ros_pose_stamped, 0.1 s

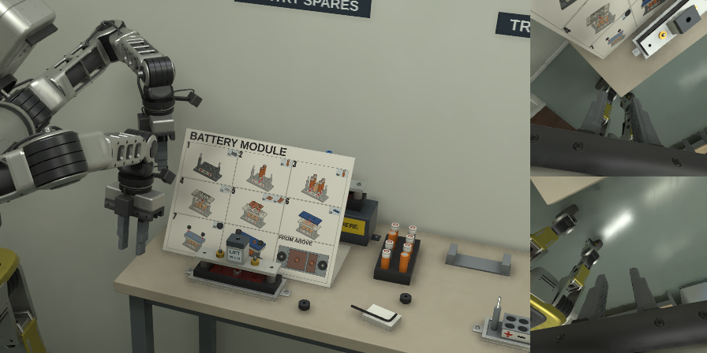R 348 27 196, -5 -17 -98, 95 -30 0, 32. L 340 260 271, 0 0 -100, 46 -89 0, 32. Base. Camera 843 -1295 1078, -15 88 -46, 98 18 3
right_pose: {position: {x: 0.3482, y: 0.0268, z: 0.1959}, orientation: {x: 0.803, y: 0.589, z: -0.071, w: 0.051}}
right_gripper: {position: 0.0315}
left_pose: {position: {x: 0.3395, y: 0.2596, z: 0.2714}, orientation: {x: -0.972, y: -0.236, z: 0.001, w: 0.001}}
left_gripper: {position: 0.0318}
base: {forward: 0.0000, left: 0.0000, turn_left: 0.000}

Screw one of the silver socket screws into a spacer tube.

right_pose: {position: {x: 0.3482, y: 0.0271, z: 0.1959}, orientation: {x: 0.803, y: 0.589, z: -0.071, w: 0.051}}
left_pose: {position: {x: 0.3406, y: 0.2641, z: 0.2758}, orientation: {x: -0.969, y: -0.249, z: 0.001, w: 0.001}}
